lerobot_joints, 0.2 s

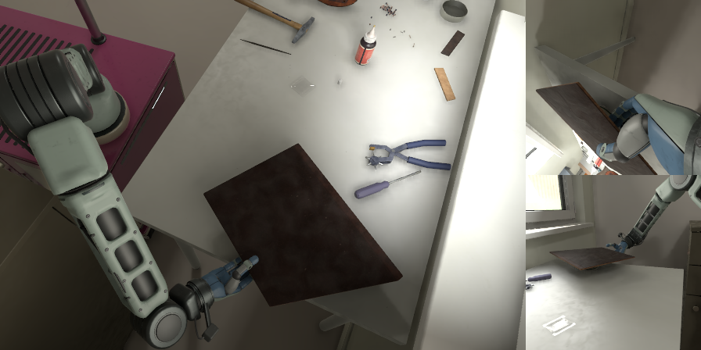R joints 45 43 0 92 68 80 40, 869 -383 69, 52 82 25, 21 15 -96, 37, tips 13 15 104, 17 64 105, 3 64 105, -11 65 102, -23 66 92. Camera 914 -557 846, -11 43 -90, 95 31 3
{"j1.pos": 44.8, "j2.pos": 42.7, "j3.pos": -0.1, "j4.pos": 91.6, "j5.pos": 67.9, "j6.pos": 80.2, "j7.pos": 40.0, "grip.pos": 46, "thumb_x.pos": 12.7, "thumb_y.pos": 14.6, "thumb_z.pos": 104.4, "index_x.pos": 17.4, "index_y.pos": 64.2, "index_z.pos": 104.9, "middle_x.pos": 3.4, "middle_y.pos": 64.1, "middle_z.pos": 105.0, "ring_x.pos": -10.7, "ring_y.pos": 64.7, "ring_z.pos": 102.5, "little_x.pos": -23.1, "little_y.pos": 66.3, "little_z.pos": 91.9}

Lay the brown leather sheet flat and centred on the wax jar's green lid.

{"j1.pos": 45.4, "j2.pos": 42.7, "j3.pos": -0.6, "j4.pos": 91.1, "j5.pos": 67.0, "j6.pos": 80.7, "j7.pos": 40.2, "grip.pos": 46, "thumb_x.pos": 12.6, "thumb_y.pos": 14.9, "thumb_z.pos": 104.2, "index_x.pos": 17.5, "index_y.pos": 64.6, "index_z.pos": 105.0, "middle_x.pos": 2.8, "middle_y.pos": 63.3, "middle_z.pos": 105.0, "ring_x.pos": -10.7, "ring_y.pos": 64.9, "ring_z.pos": 102.5, "little_x.pos": -23.0, "little_y.pos": 66.0, "little_z.pos": 91.6}
